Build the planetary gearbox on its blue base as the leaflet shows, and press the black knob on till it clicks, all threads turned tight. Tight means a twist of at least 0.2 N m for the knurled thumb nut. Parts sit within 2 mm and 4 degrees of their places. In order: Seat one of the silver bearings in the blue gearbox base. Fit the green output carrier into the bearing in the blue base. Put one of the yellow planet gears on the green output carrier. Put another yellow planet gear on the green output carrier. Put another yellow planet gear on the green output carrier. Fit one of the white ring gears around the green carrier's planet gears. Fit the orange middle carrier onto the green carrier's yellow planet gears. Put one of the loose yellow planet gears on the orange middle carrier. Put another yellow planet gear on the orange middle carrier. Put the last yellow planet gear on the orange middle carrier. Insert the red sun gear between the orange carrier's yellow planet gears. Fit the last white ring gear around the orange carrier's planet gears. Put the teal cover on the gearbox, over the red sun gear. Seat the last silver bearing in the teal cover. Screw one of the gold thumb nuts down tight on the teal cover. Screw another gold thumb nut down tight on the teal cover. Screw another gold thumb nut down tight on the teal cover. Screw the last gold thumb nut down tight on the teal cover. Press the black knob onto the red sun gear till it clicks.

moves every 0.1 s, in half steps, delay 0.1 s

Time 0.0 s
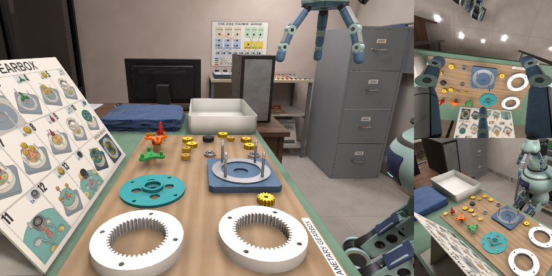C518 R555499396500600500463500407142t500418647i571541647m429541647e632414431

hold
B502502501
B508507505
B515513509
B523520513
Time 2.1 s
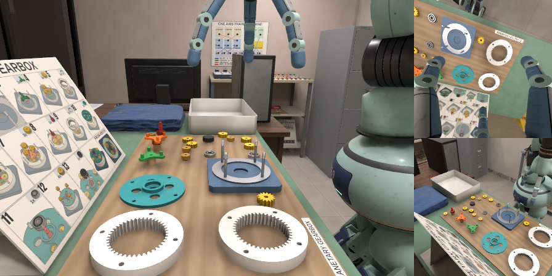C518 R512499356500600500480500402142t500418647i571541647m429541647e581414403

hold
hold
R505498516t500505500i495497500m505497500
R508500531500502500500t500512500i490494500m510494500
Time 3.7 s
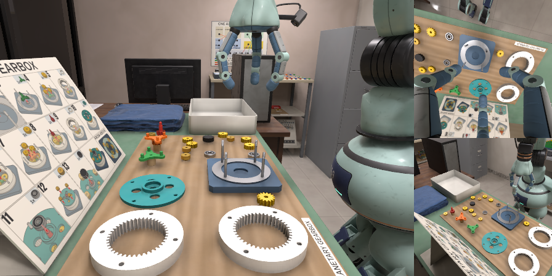C518 R519512383500600500472500404073t500449647i535520647m465520647e591411412

R513526541502506501500t500512500i495497500m505497500
R513526541502506501500t500512500i495497500m505497500
R513526541500506500500t500512500
R511526540500506500500t500503499i493496498m507496498
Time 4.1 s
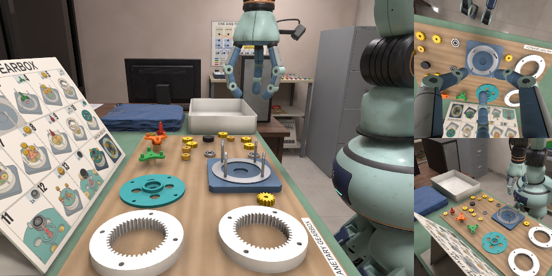C518 R522518393500600499467499405049t500465647i527515647m473515647e594411413

R511528540t500513496i482489492m518489492
R512528538502504501500t500504499i496497498m504497498
R512528538500506500500t500512497i490494496m511494496
R513528539501506498500t500497502i511506504m490506504
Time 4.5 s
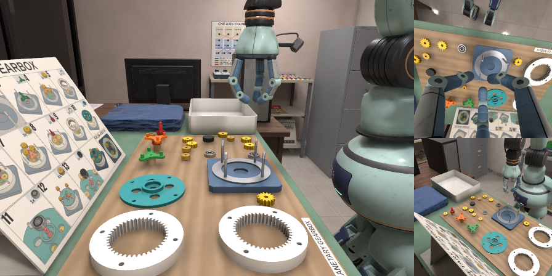C518 R524523400500600500464499407027t500473645i516509643m484509643e594410413

R513528541
R510528537502504501500
R512530538t500498501
R512530538500504500500
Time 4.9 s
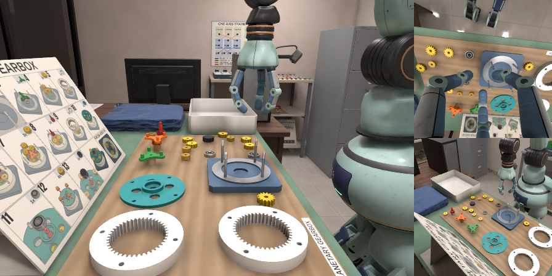C518 R527530408500600500461500408042t500470646i525514646m476514646e593411413

R510530537500504500500
R511532535502504501500m499501500
R510534532502504501500
R509536530
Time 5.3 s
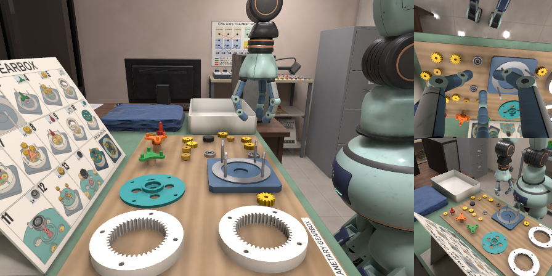C518 R529537416500600500459499409044t500470647i526514646m475515646e590411414

R506542519
R503546508
R501548503
R502548501
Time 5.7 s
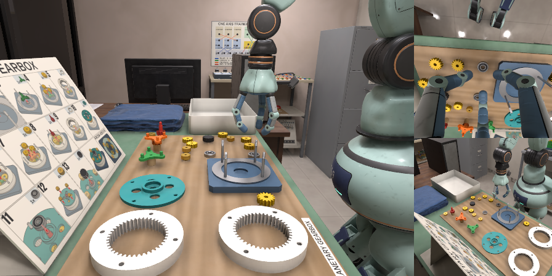C518 R530546420500600500458500409044t500470647i526514646m474515646e582413415

R501544498500502500500
R500540500
R500524500
hold
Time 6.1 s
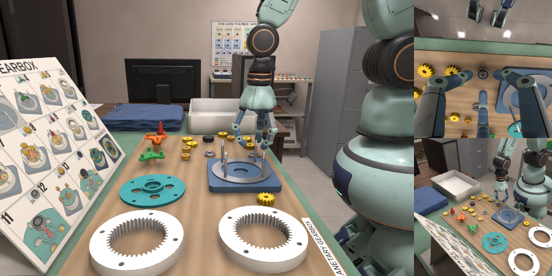C518 R530556420500600500457500410044t500470647i526514646m474515646e573417416

hold
hold
R500502500
R500506500
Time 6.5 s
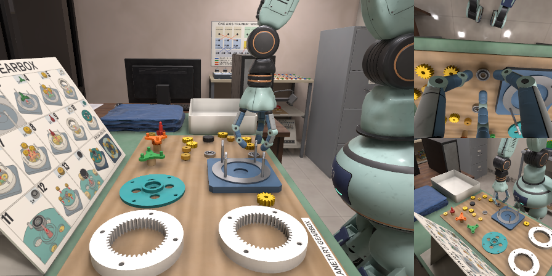C518 R530556420500600500457499410044t500470647i526514646m474515646e572417416

R498510499
R498510499
R498510499
R500510500
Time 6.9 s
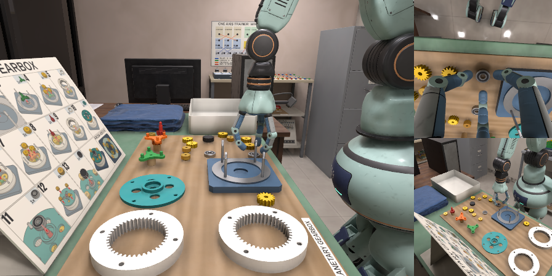C518 R530558420500600500457500410044t500470647i526514646m474515646e570418417

R500510500
R500508500
R500508500
R500510500
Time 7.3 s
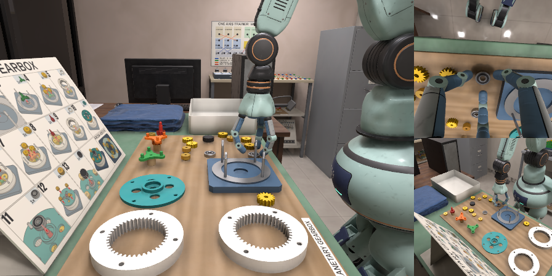C518 R530560420500600500457500410044t500470647i526514646m474515646e568419417

R500510500
R500508500
R500508500
R500506500
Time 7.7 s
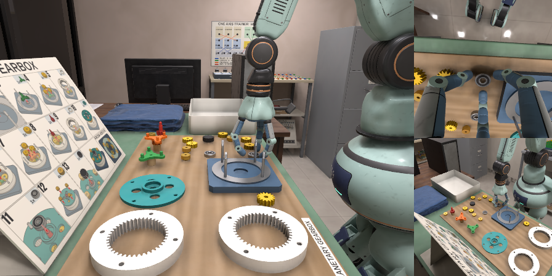C518 R530562420500600500457500410044t500470647i526514646m474515646e566420417

R500504500
R500504500
R500506500
hold
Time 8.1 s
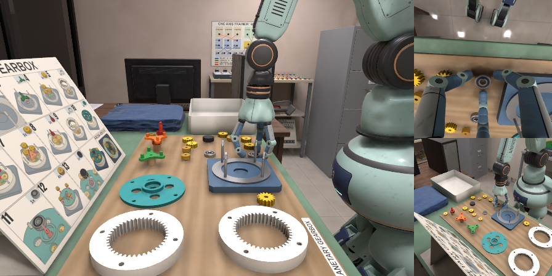C518 R530563420500600500457500410044t500470647i526514646m474515646e564421417

R500500500
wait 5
Rt500505500i496498500m503498500
hold
R500500500t500505500i496498500m503498500
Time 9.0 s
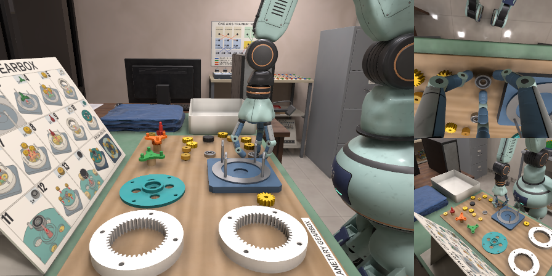C518 R530563420500600500457500410039t500473647i524513646m476514646e564421417

Rt500505500i496498500m504498500
Rt500505500i496498500m503498500
Rt500505500i496498500m504498500
Rt500505500i496498500m504498500
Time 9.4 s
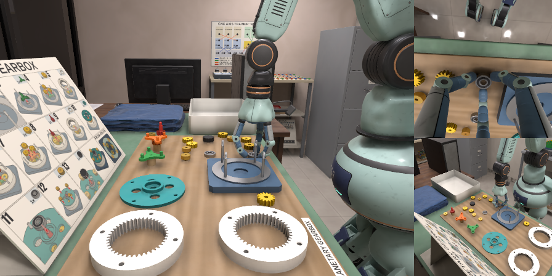C518 R530563420500600500457500410031t500478647i520512646m479512646e564421417

Rt500500499i500501500m501499500
R500500500t500504498i496497498m503498498
Rt500507497i491495496m508495496
Rt500508497i490494495m509495496
hold
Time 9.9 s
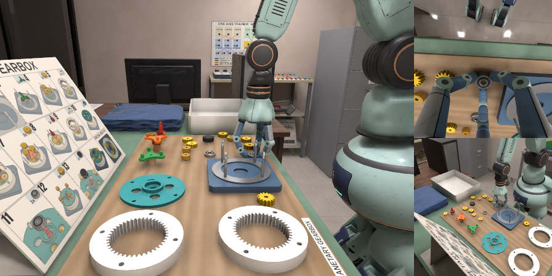C518 R530563420500600500457500410028t500479646i519511646m480512646e565421417

hold
Rm509495496
Rt500507497
hold
Ri491494496m510494496
R500496500t500508497i490494496
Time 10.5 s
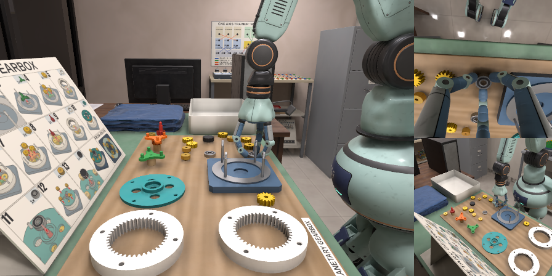C518 R530563420500600500457499410027t500480646i519511646m480512646e565421417

R500488500
R498476499
R499456497
R495436488501502498500
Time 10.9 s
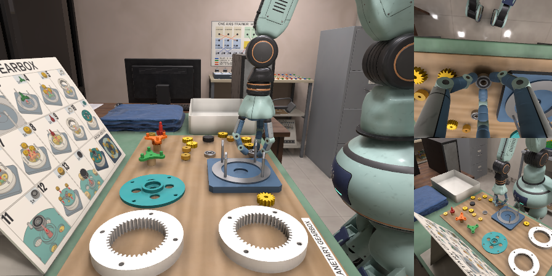C518 R530560420500600500457499410027t500480646i519511646m481512646e567419417

R488420471
R479418450500504500500
R470434428500506500500
R463462412498506499500
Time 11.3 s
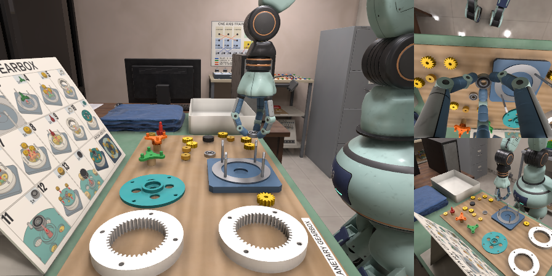C518 R527544414500600500456500410027t500480646i519511646m481512646e581413414

R459494406498504499500
R464528413498504499500
R476562438
R486578466
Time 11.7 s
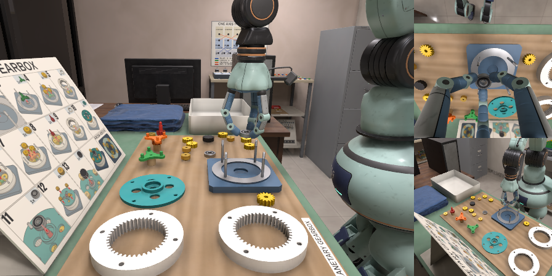C518 R520541395500600501452501412027t500480646i519511646m481512646e576415409

R493572487497502501500
R499550497
R503526499
hold
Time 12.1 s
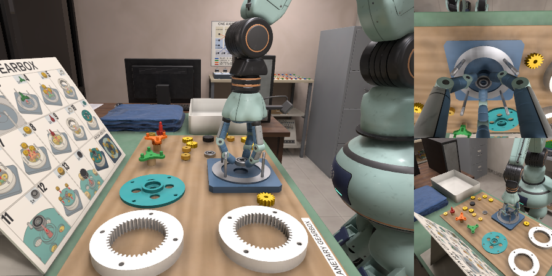C518 R518556390500600500451500413027t500480646i519511646m481512646e564421405

R502500501
hold
hold
R498502499
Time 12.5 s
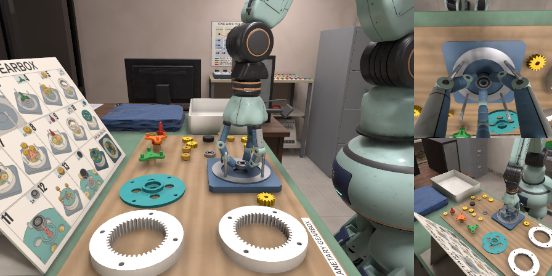C518 R518557390500600500451500413027t500480646i519511646m480512646e563421405

R496506498
R496508498
R498508499
R500508500
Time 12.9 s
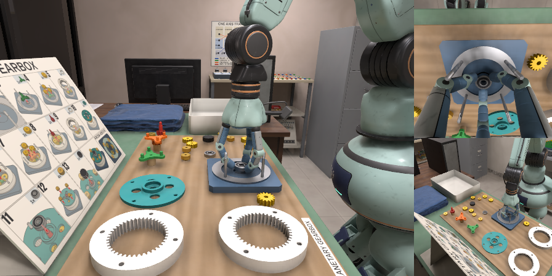C518 R517558390500600500451500413027t500480646i519511646m480512646e562422405

R500506500
R500506500
R500506500
R500500500
hold
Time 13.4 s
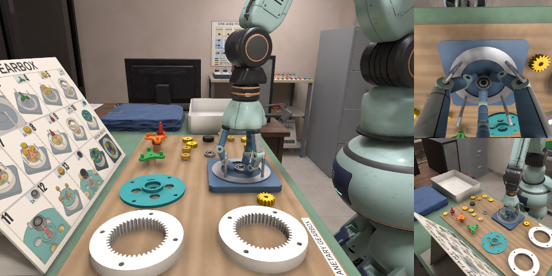C518 R517559390500600500451500413027t500480646i519511646m480512646e561423405

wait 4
Rt500506498i492495497m508496497
Rt500502499i497498499m503499499
Rt500499500i501501500m499500500
Rt500497500i503502500m497501500
Rt500495500i504502500m496502500
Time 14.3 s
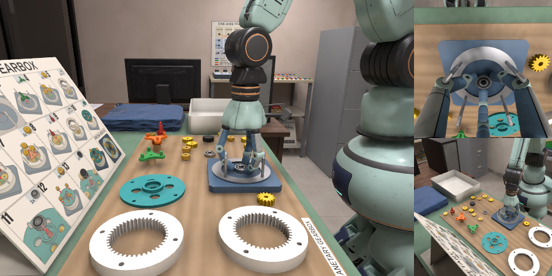C518 R517559390500600500451500413030t500479646i520512647m479512646e561423405

Rt500496500
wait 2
Rt500499500i501501500m499501500
Ri501501500m499501500
R501498498
R501486498
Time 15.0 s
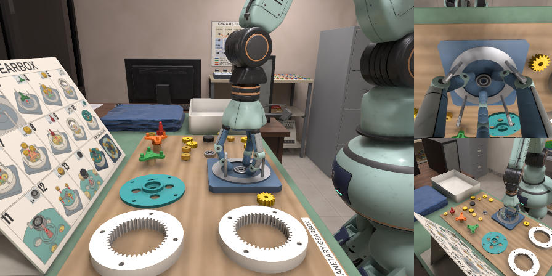C518 R517559390500600500451500413038t500474646i523514646m476514646e561423405

R500468500t500499500m501499500
R499442502
R492422503t500497500i501501500m499500500
R465426511500502500500
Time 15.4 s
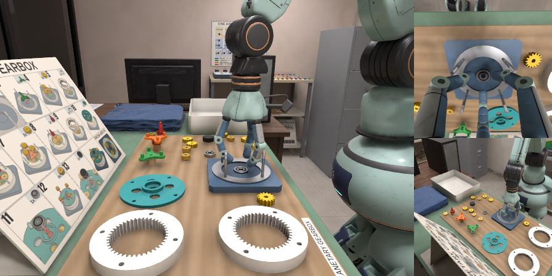C518 R517549390500600499451499413039t500474646i524514646m476514646e570418407

R433440519501506498500
R408462528501508498500i501500500
R396478534502506501500
R393492536502508501500
